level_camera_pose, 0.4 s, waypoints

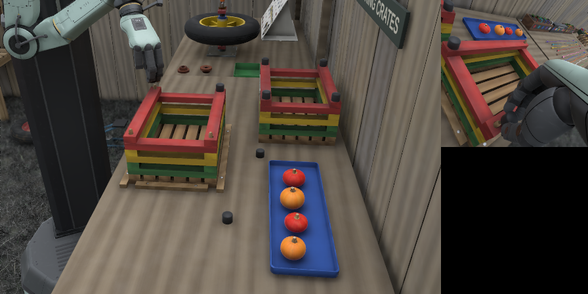R -197 450 1148, 1 100 0, 43 0 -90, 15, tips 20 38 149, 31 72 150, 8 72 150, -14 51 68. Base. Camera 1483, 0 52 86, 100 0 0
R451613537501600500543500410015t500500500i500500500m500500500r500500500 B500500500

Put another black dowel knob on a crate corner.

R451613537500600500543500410001t501505499i499496498m500499499r500499501
